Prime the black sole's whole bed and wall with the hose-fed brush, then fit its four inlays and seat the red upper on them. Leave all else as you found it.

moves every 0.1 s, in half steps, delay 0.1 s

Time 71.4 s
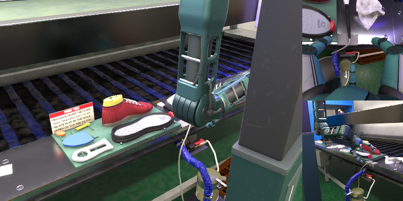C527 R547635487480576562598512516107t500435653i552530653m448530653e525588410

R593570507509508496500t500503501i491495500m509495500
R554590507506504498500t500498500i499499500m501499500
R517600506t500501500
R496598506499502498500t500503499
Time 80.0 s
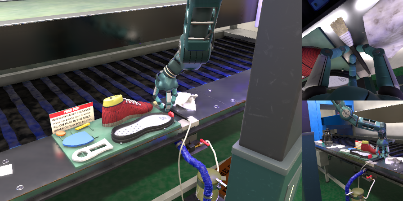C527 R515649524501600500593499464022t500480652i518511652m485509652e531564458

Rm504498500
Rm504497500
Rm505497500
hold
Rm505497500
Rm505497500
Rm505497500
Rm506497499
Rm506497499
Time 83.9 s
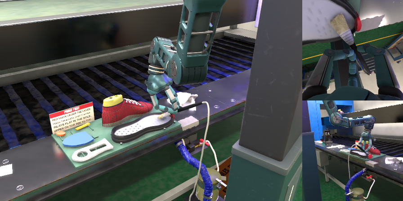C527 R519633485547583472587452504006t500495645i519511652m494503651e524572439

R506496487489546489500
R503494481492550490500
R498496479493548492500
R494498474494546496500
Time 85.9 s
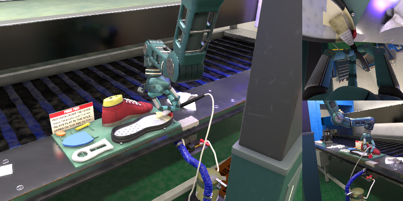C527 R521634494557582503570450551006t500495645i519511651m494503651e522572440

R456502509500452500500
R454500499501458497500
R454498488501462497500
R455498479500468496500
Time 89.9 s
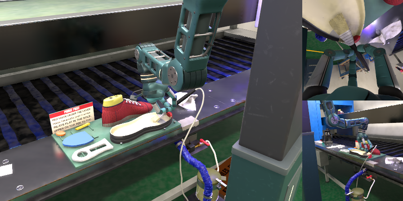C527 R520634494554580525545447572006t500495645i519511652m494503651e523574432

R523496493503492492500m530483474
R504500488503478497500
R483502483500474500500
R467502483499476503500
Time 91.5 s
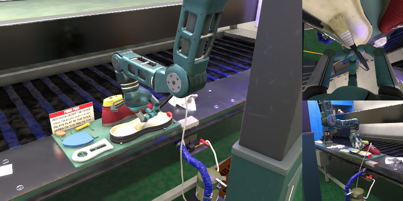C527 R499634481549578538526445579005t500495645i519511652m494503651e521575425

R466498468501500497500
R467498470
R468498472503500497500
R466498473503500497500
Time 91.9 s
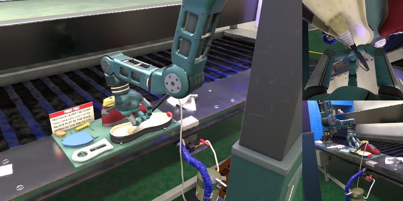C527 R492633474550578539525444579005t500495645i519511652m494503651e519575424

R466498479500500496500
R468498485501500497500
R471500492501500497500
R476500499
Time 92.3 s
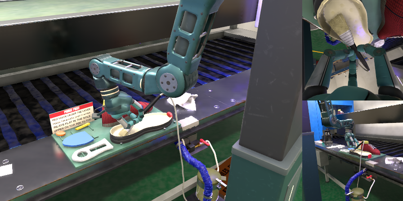C527 R485633469552575540524442578005t500495645i519511652m494503651e514574425

R483500507
R486502514m530483473
R495500519
R502500521
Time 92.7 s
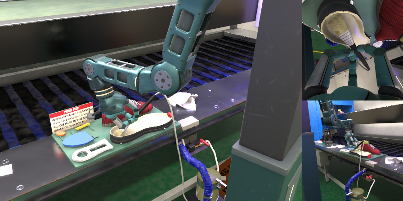C527 R481633471552575540523442578005t500495645i519511652m494503651e511573427

R505500513
hold
hold
R500500500
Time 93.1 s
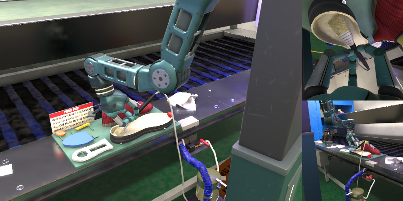C527 R482633474552575540523442578005t500495645i519511652m494503651e511572428

R499496503
R499480513504500505500
R501462523506502510500
R520462529507516517500
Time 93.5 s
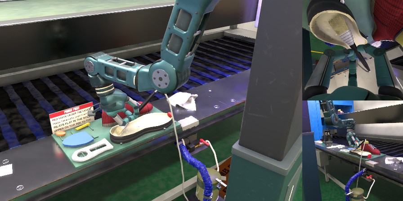C527 R482630475550576541525441577005t500495645i519511652m494503651e512573428

R539470528504530520500
R559480524502540521500
R569486522499544520500
R574490518497546520500
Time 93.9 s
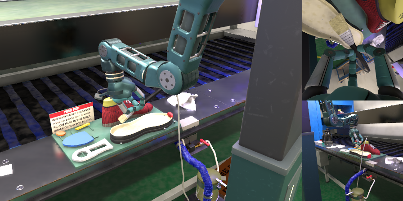C527 R490625480547582532550445567005t500495645i519511652m494503651e519574427

R573490517497546520500
R573490517499546520500
R571492517500544522500
R568492521501544523500
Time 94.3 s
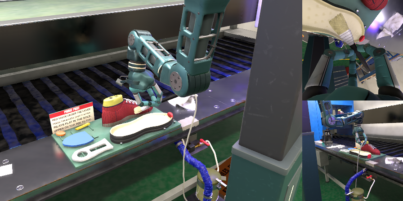C527 R506623484541590516577457547005t500495645i519511652m494503651e526575425

R566494521501546523500
R566494521501546523500
R566494521501546523500
R565492524502546523500
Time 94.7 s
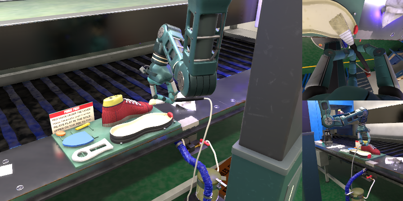C527 R519622488527596504594472518005t500495645i519511652m494503651e530575425

R565492524502546523500
R565494524502546523500
R562496521502544523500
R539496513501528514500
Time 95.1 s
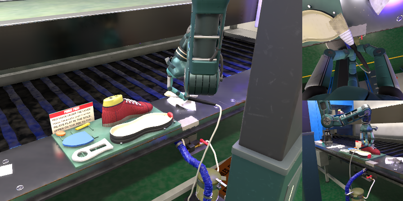C527 R531621492512599499599488489005t500495645i519511652m494503651e532575426

hold
hold
hold
hold
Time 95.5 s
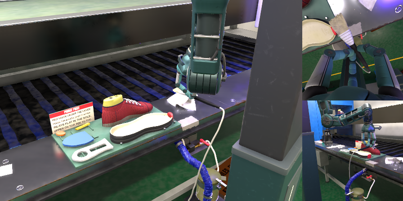C527 R536620493506600499597494476005t500495645i519511652m494503651e534575427

R480518527500502500500
R463538553500506500500
R453546568498508501500
R452546568498508501500
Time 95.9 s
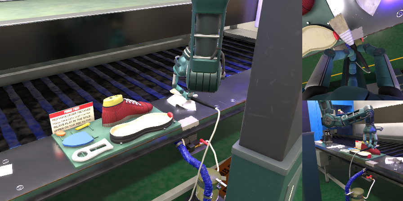C527 R531625500506600498596494474005t500495645i519511652m494503651e533574434

R452546568499508503500
R453546566501508502500
R453544566501508502500
R456546562501508502500
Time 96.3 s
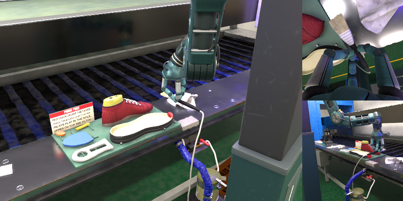C527 R521635514505600496595494469005t500495645i519511652m494503651e532569447

R466552550501506502500
R478558532
R489542515
R497522503
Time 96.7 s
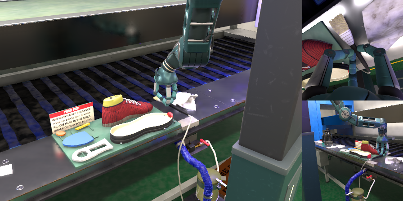C527 R515646523504600495594494466005t500495645i519511652m494503651e530564458

R499510498
R501508497
R502506499
hold
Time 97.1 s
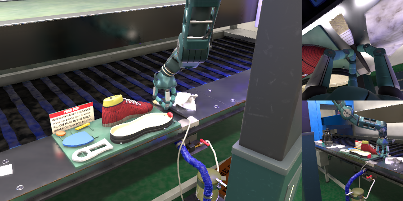C527 R514648523504600496594495466005t500495645i519511652m494503651e530564459

hold
hold
hold
hold
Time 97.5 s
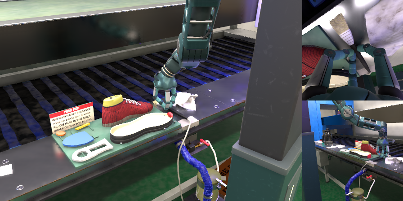C527 R515649523504600496594495465005t500495645i519511652m494503651e530563459

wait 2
Rt500506496i478487488m520489486
R500498500t500501499i496498498m504498498
Rt500499500i501500500m499500500
R500490500t500498500m499501499
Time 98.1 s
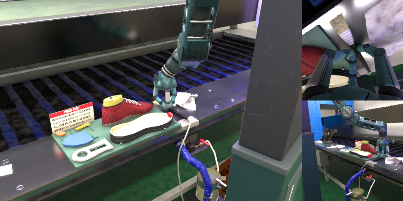C527 R515649523504600496594495466007t500495645i519511652m494504652e530563459

R503462497t500498500i501500499m499500499
R513434490t500497500i501501499m499501499
R551442467508494499500t500489503i506503500m491505500
R591468441516488496500t500480505i512507500m479512500
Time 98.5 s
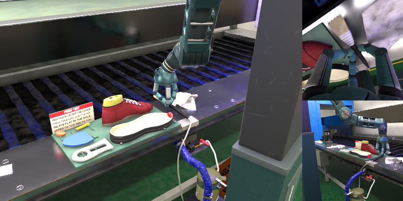C527 R516641523504600496594495466012t500492646i522513652m491505652e530566455

R612490424517486495500t500475506i515509501m477513501
R618496424517484495500t500480504m482510501
R618498424519484495500t500488502i505503500
R618500424519484495500i499500500
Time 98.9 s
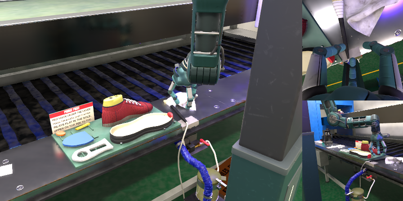C527 R540637507506599511597497475058t500466652i536521653m469518652e536574431

R618502424519484495500t500498500
R613510428517484493500t500499500i497498500
R593542442513488495500t500499500
R566578459509492496500
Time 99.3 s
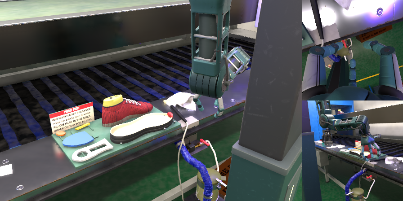C527 R563638493507596526599496486060t500462652i534520652m467519652e537575423

R533602481
R509608496
R500596504
R496576506
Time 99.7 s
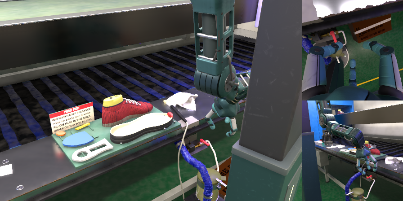C527 R569656489507596529599496488060t500462652i533519652m467519652e541574426

R497544503
hold
hold
hold
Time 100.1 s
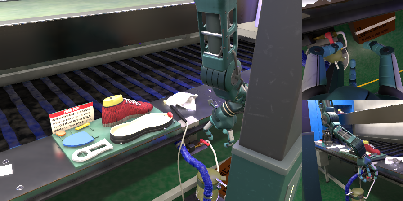C527 R569666490507596528599496488060t500462652i533519652m467519652e546573431

hold
hold
R500520500
R499536498500498500500
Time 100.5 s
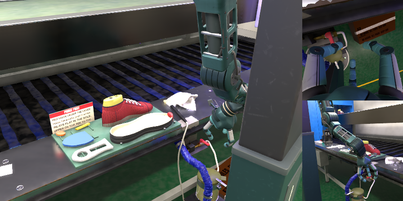C527 R569667490508596528599496488060t500462652i533519652m467519652e546573432

R494528491502494499500
R485510484506490500500
R477502481509486501500
R473502480511482502500
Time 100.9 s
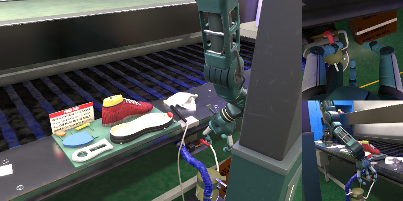C527 R567671489506595532600496493059t500464652i533519652m467519652e547573432

R470502484511480502500t500497501
R468502489510482503500t500496501
R468504495510482503500t500495501
R468504502510482503500t500494501
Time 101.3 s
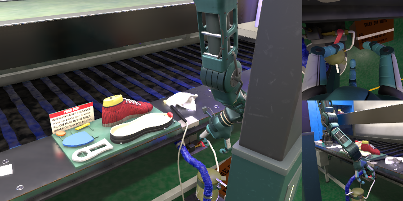C527 R562671486501592540600497505057t500466652i533519652m467519652e545573429

R468504506508482503500t500493502
R471502509506486504500t500492502
R481500507505492502500t500491502
Rt500492501
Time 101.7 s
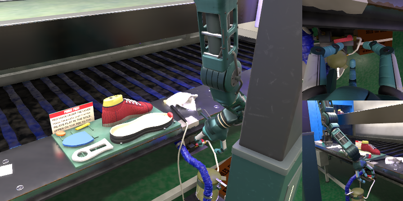C527 R557672488494589545599499516059t500464652i533519652m467519652e546573431

R499494496
R505486491t500492501
R510482487
R512482487t500501500
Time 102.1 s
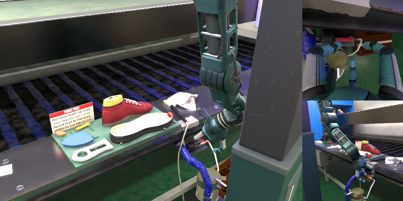C527 R557670487494589545599498516063t500457653i533519652m467519652e544574428

R507490491t500505499
hold
Rt500504499
hold
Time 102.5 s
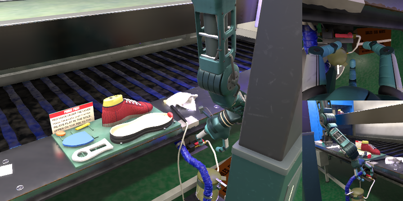C527 R558668485494589545599499516061t500460653i533519652m467519652e543574427

R500492500t500502500i498499500m502499500
R500458500t500507500i493496500m507496500
R500420500t500511500i490494500m510494500
R497394499t500512500i490494500m510494500
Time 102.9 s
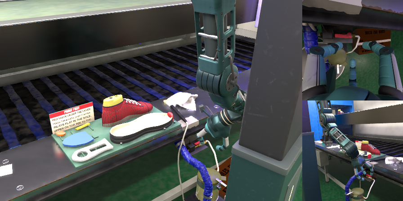C527 R559662485494589545599499516052t500465652i530517652m470517653e538575422

R493382498t500511500i489494500m511494500
R468388500496500501500t500502500i497498499m503498499
R430408502491502506500t500511496i486492494m514492494
R396434502488502507500t500503500i497498500m503498500
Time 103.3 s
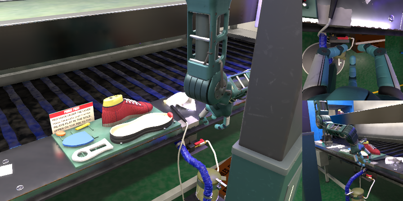C527 R556642485494589544599499516030t500476652i520512652m480511653e532576416

R374454502486502508500t500503501
R364466499486502508500t500498502m496502502
R364472499487504510500t500509496i489494494m511494494
R365474495487504511500t500501500i500500501m500500501
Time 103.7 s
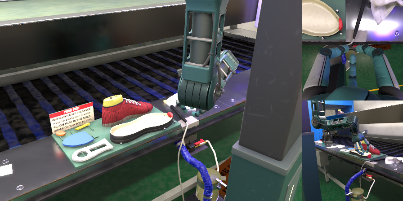C527 R532631485492593535599504514022t500480652i517510652m484509652e527576407

R364480487489502511500t500505498i494496497m506496497
R364488476493502509500t500507497i491495495m509495495
R366494464495502510500t500498502i504502502m496502502
R368498455498502511500t500495503
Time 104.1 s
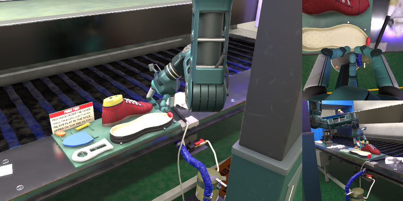C527 R501627482487595528599511510002t500488649i507504648m493504647e532575401

R370500452498502511500
R370500452498502511500
R371502450498502511500
R392508433497504510500
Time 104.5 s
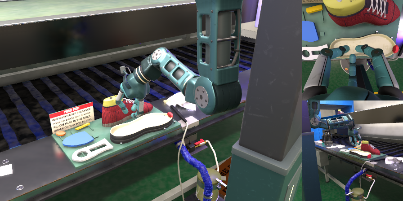C527 R474626472481595526598517508020t500482653i516509653m484509652e539575404

R425516407495508510500
R458522388495510509500
R480522383495510509500
R489518401497508508500
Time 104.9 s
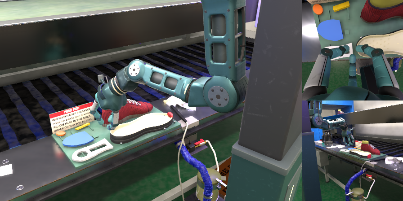C527 R460630453478594525598522502020t500481653i516509653m484509652e548574405

R495512444
R497506482
R497502499
R497500499498500501500
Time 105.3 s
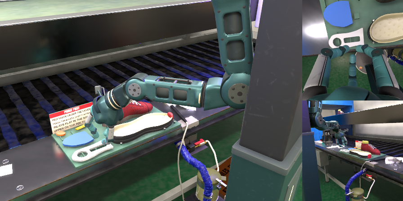C527 R459632442476594525597525499020t500481653i516509653m484509652e552573407

R498502501496502495500
R497514510489510483500
R492524518482518471500
R490528523480522465500
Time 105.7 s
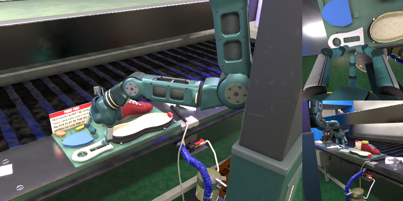C527 R459633443481596522598520495020t500481653i516509653m484509652e549574408

R489530521482522464500
R493534516488516475500
R498534507492508486500
R503528501
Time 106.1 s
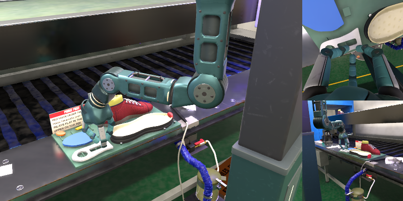C527 R458640447506599510598496480020t500481653i516509653m484509652e533576414

R502520499499502498500
R500510500
hold
hold
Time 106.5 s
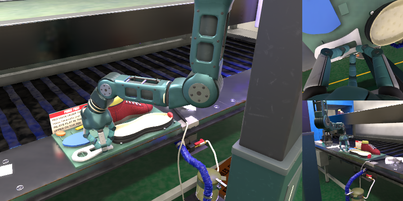C527 R458644447509599509597493478020t500481653i516509653m484509652e531576415

hold
Rt500505500i496498500m503498500
Rt500506500i495497500m504497500
hold
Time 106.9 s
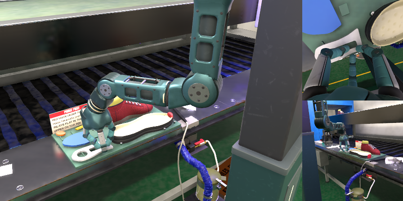C527 R458644447509599509597493478019t500482653i516509653m484509653e531576414

Rt500506500i495497500m505497500
Rt500506500i495497500m505497500
Rt500506500i495497500m505497500
Rt500501499i495497499m501500499
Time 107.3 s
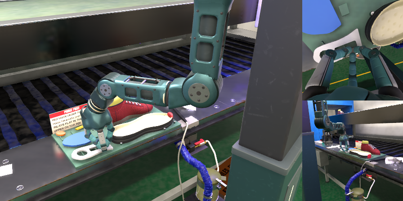C527 R458644447509599509597493478007t500489653i510506653m489507653e531576414

Rt500504498i497498498m505497497
Rt500507496i494497496m509495495
Rt500509496i493496495m511493494
hold
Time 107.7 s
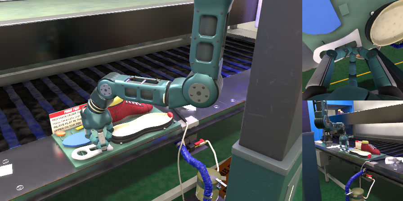C527 R458644447509599509597493478003t500490653i505503651m489507654e531576414

R500496500
R499482503
R497454508
R496438523500502500500
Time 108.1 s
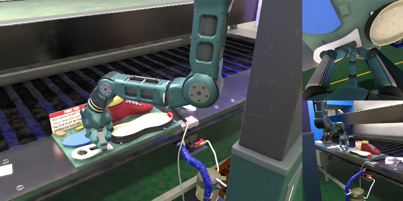C527 R458642447509599509597493478002t500490653i504502651m489506654e531576414

R498450556500510500500
R513474583500516500500
R552490578
R589498564
